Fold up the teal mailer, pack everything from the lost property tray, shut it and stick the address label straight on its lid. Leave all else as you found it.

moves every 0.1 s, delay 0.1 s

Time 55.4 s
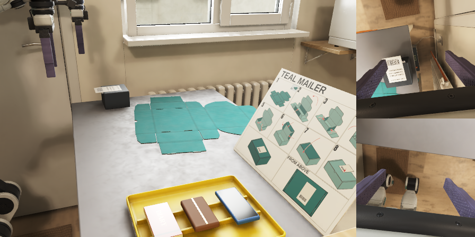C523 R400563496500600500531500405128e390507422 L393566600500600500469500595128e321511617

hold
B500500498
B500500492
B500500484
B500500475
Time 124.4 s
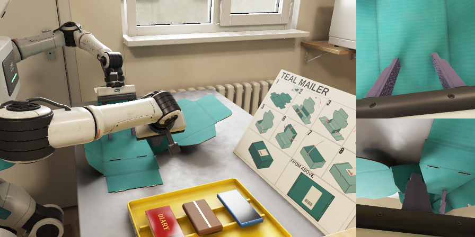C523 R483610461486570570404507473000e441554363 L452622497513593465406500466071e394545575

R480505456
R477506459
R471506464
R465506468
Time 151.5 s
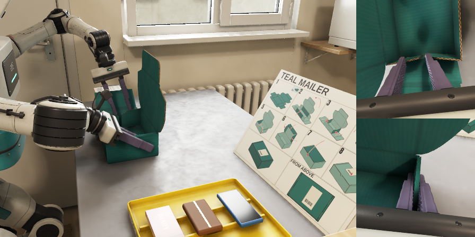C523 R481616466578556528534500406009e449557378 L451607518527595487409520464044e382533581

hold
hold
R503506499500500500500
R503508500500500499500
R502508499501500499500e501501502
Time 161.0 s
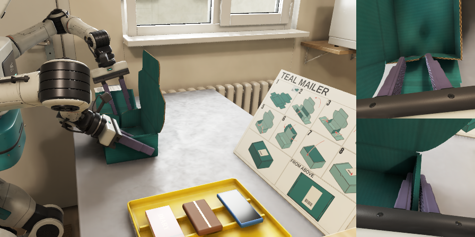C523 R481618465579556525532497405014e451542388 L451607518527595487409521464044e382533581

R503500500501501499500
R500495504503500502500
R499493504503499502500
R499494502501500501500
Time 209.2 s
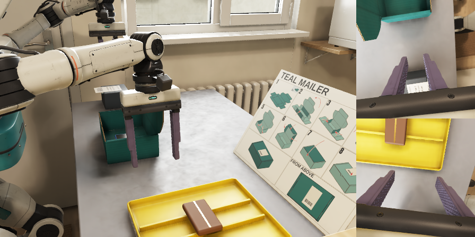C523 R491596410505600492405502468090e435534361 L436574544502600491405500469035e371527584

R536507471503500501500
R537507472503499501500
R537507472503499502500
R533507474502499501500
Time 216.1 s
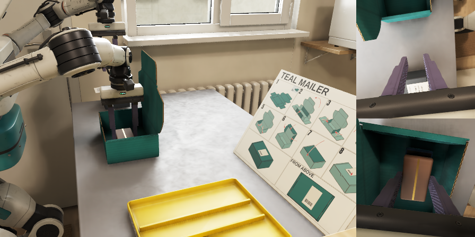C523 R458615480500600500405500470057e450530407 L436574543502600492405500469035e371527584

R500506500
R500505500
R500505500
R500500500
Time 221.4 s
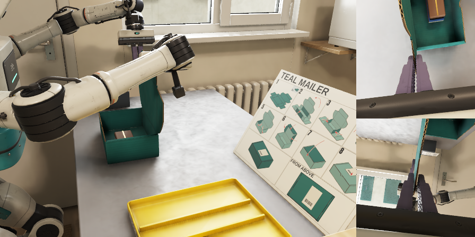C523 R483557480472537588405500470003e446549372 L466579531509595470405499469003e390532573

hold
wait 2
R499501499501500495500
R497502499503500489500
R495503498505500484500
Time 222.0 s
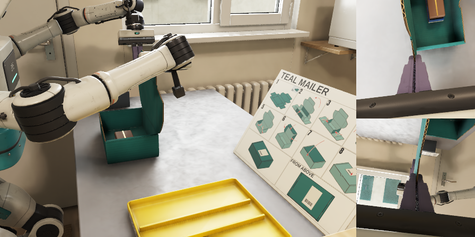C523 R482557480473537589405503470002e446549372 L466579531508595470405499470002e391532573

R494503498506500481500
R494504498507500478500
R494505497507500476500e486506479
R494506497508500475500
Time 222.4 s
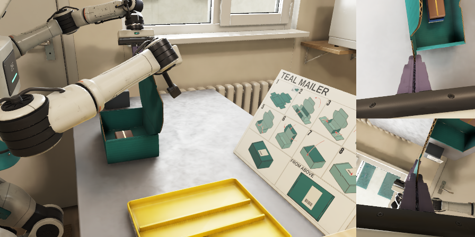C523 R480558479483535592409531471002e441552364 L466579531509595470405500470002e390532573

R494507497508500474500
R495508498508500474500
R496508498508500474500
R496509498508500474500
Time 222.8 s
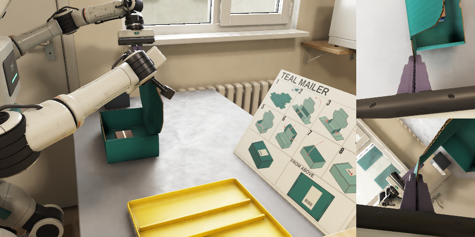C523 R477560478496528596429566478002e435556355 L466579531509595470405500469002e390532573

R497509498508500474500
R497510498508500474500
R498510498508500474500
R499510499508500475500
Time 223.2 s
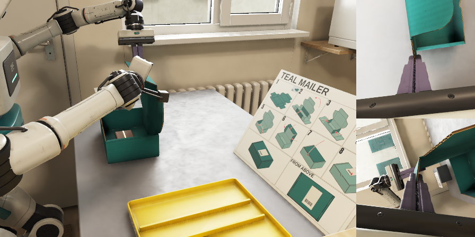C523 R475563478504515599461591488002e429563350 L466579531509595470405500469002e390532573

R500510499508500475500
R500509500507500478500
R500507500506500483500e496527504
R500506501505500485528e494537507
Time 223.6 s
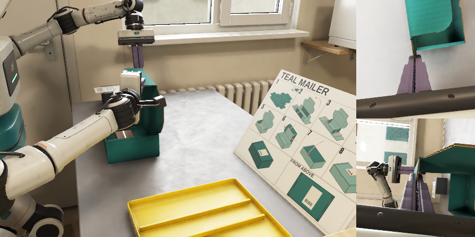C523 R474566478507501600498600500002e426572349 L466579531509595470405500469002e390532573

R501504500503500490500e495532508
R501501499501500497533e497516504
R500497494498500507500e497498496
R498494487495500516500e495483489
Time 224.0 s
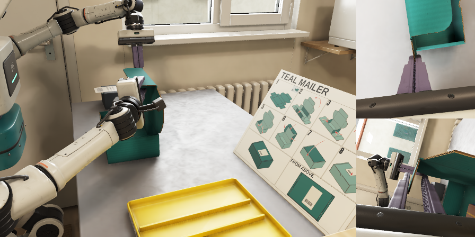C523 R474567477507495600512599504035e425583351 L466579531509595470405500470002e390532573

R499490478493500523500
R500488471491500528500
R504486469489502530500
R507486471487503530500
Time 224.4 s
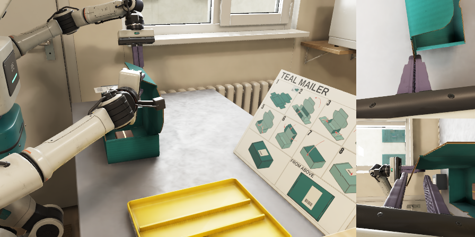C523 R474563468507508599480598493035e421572345 L466579531509595470405500469002e390532573

R510493481481506526500
R512501492475510521500
R515505498473513518500
R516506499472514518500
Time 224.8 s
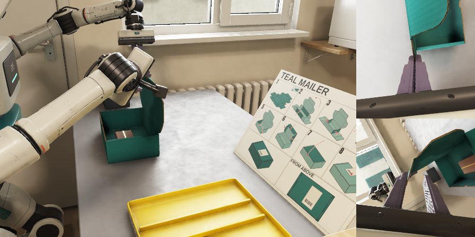C523 R478560460507538592443577472035e426563347 L466579531509595470405499469002e390532573

R515506499472514518500
R514506498471514517500
R511506497471513517500e529461549
R509506497472513517500
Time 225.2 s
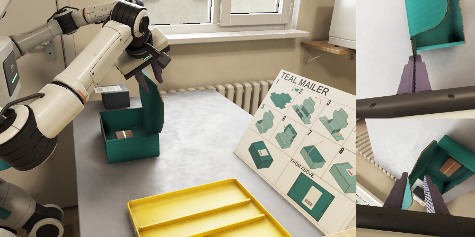C523 R485563459508575565419543461035e442553364 L466579531509595470405499469002e390532573

R508507497473512516500
R506510499474511515500e512468555
R504516502483508510500e504477534
R503522506494503503500e502496511
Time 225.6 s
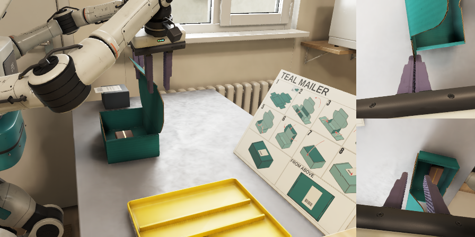C523 R488566457495596528406504467035e450538387 L466579531509595470405499469002e390532573

R502528507499500500500e503509500 L500500499
R499528507500500500465
R498519504
R499507502
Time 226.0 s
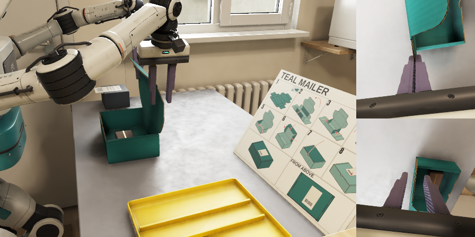C523 R489577460493597522405500470035e451539390 L466579531509595470405499469002e390532573

hold
hold
hold
hold
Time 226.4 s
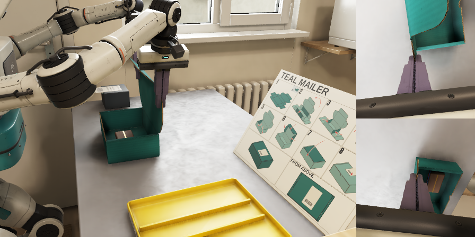C523 R489579460492597523404500470002e451540389 L466579531509595470405499469002e390532573

hold
R497500499501507499500 L499500499500494499500
R495500498501514498500 L497500497501487498500
R494500498501519498500 L495500496500481499500
R494500499501522500500 L494500496500478500500
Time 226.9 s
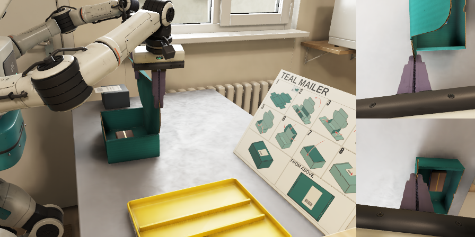C523 R487579460498597524401502484002e450540386 L465579531515595472410502457002e388532575

R493500500501524500500 L494500495499476501500
R492500501501526500500 L494500494499474501500
R492500502501528501500 L494500493499473501500e490487501
R492500503501528501500 L494500493499473501500
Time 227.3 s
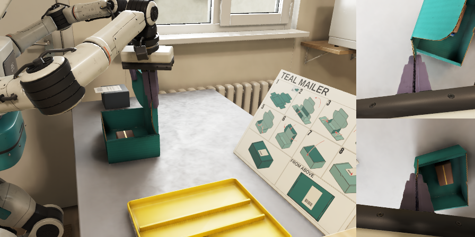C523 R484579460507597524402502522002e448539380 L463579529525595479432502426002e382529579

R492500504501527500500 L495500492499473501500
R492500504500527500500 L496500492499473501500
R492500505501527500500 L496500491499473500500
R492500505501527499500e498489504 L496500491500473499500
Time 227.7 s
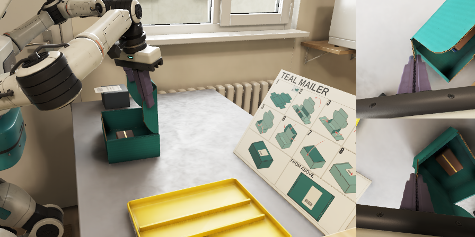C523 R481579461517597520420501560002e447537380 L461579525532594490468501405002e380523577

R491501505502526497500 L496501491500474497500
R491502505503525496500 L496502491499475496500
R491502505503524496500 L496502491499476495500e501483485
R491502505504523495500 L495502491499477494500
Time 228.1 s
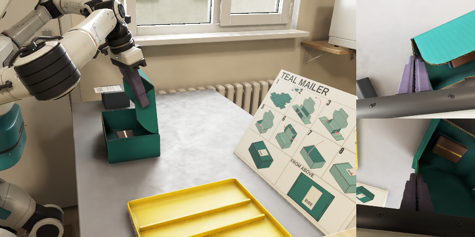C523 R477579463528595514450502586002e446533381 L459580521538592504507501400002e380516573

R491503504505520494500 L494503492500480492500
R491504502505516492500 L494504493500483491500
R490506500505512490500 L493506494501488489500
R490507499506508488500 L491507495502492488500
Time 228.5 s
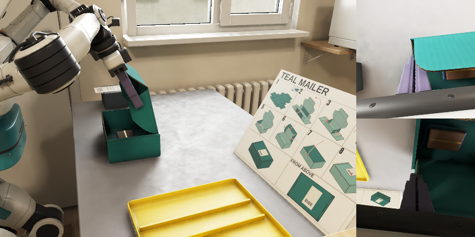C523 R473581465542590512475499597002e446531383 L457581518548586516535499406002e380510566

R488509497506504487500 L488509496503495486500
R488511496505502485500 L487511496504498485500
R488513495505500484500 L487513497505500485500
R489513495504499485500 L488512497505501486522e509494483
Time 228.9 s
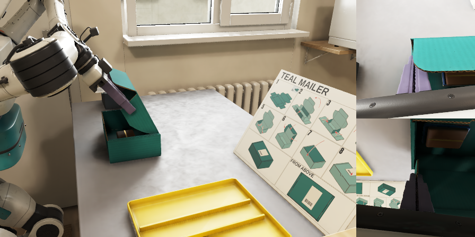C523 R468585464563576517479496598002e445531380 L451585516566571523538495408002e379506563

R493508497502499491500 L493508498503501492500e507496488
Le502499496
hold
hold
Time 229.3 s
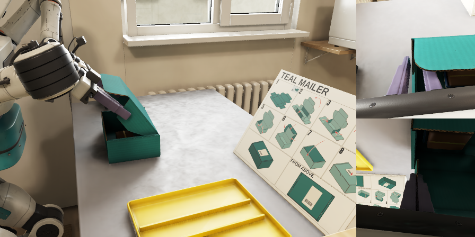C523 R465588463570568519477496597002e446533381 L449588515574562525536495407024e381504558

hold
L498499500
L490494498501502500500
L481488495503504501500
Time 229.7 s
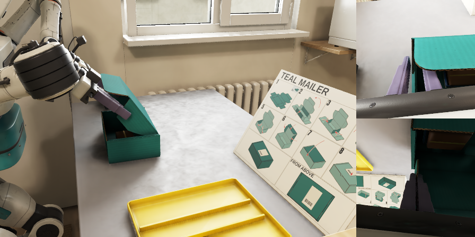C523 R465588463570568519477496597002e446533381 L448588515574563525536495407024e381504558

L477485494
L478487495
L483492502502498502500
L487497511503495504500e490493498
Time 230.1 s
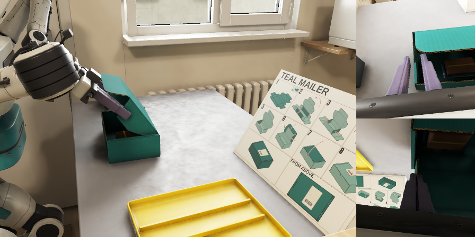C523 R465588463570568519477496597002e446533381 L439582513574563525533498406024e375500559

L489497524504492505500e487495504
L490494533504492506500e483499513
L499481532500495509500e473505527
L509468526496500512506e469512534
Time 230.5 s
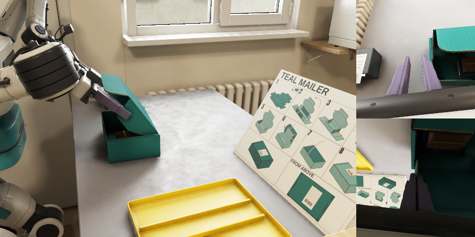C523 R465588463570568519477496597002e446533381 L434579524565567535542506410024e369498561

L514468515496510515500e477518532
L517475504497521517515e490519524
L520480496499528517500
L520483490499532517510
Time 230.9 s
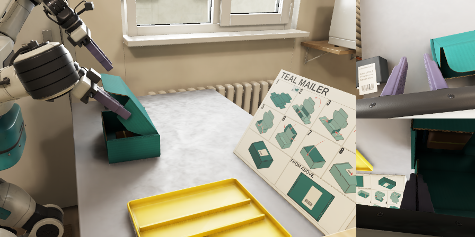C523 R465588463570568519477496597002e446533381 L441566529552583519521509403039e359505575

L517488486499534517500
L515492483499534517508
L512497478499534517500
L509502474499534517509
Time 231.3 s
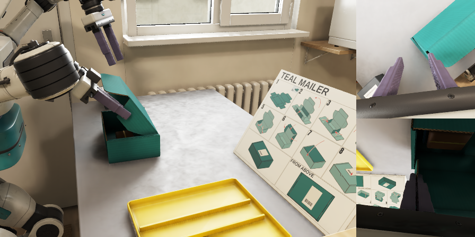C523 R465588463570568519477496597002e446533381 L448561522531595495469505405054e369511575

L507506473499533517500
L506507472498533517508
L505507472498533517500
L504507473499533517507
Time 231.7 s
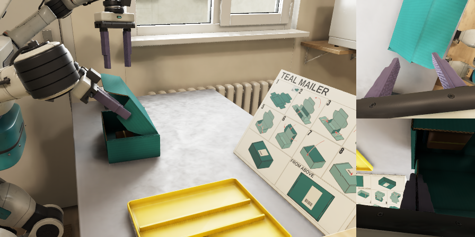C523 R465588463570568519477496597002e446533381 L451564510498599484427488433071e389516563

L503509475499531516500
L501512479499527514500e525511445
L495518486499516508500e510504474
R500500500501500500522 L492521492
